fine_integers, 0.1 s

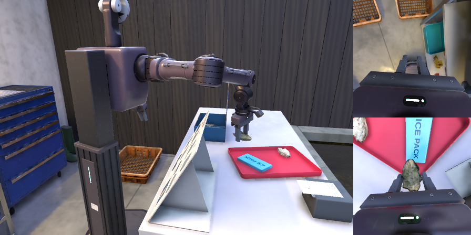R 278 -550 913, 13 -1 -99, -94 30 -13, 52. L 460 187 829, 26 -17 -95, 0 -98 17, 26. Base. Camera -732 -801 1342, 81 49 -31, 51 -86 -2
27819,-54972,91300,-17916,24490,-1283,5175,46003,18744,82873,29440,393,3820,2626,0,0,0

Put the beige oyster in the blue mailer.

27569,-49574,91005,-18587,23488,-828,4186,45937,18705,82938,29429,386,3842,2626,15,15,-5
